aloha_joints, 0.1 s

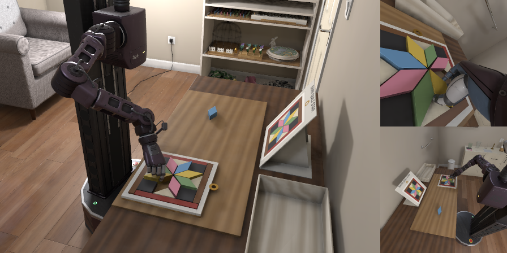R joints 84 74 -120 111 28 -57 102, 442 -381 46, 1 -2 -100, 82 -58 1, 22, tips 13 14 104, 12 61 105, 6 37 57, -8 34 51, -18 34 46. Torso joints 647. Base. Camera 923 -1150 824, -36 76 -54, 89 45 3
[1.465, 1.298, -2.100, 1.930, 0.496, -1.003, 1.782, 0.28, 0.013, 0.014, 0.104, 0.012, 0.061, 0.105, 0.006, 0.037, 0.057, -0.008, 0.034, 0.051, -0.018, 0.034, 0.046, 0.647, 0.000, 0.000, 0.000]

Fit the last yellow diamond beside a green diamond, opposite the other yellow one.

[1.461, 1.296, -2.101, 1.931, 0.488, -1.008, 1.788, 0.10, 0.013, 0.019, 0.104, 0.013, 0.056, 0.105, 0.006, 0.037, 0.057, -0.009, 0.035, 0.052, -0.018, 0.034, 0.046, 0.647, 0.000, 0.000, 0.000]
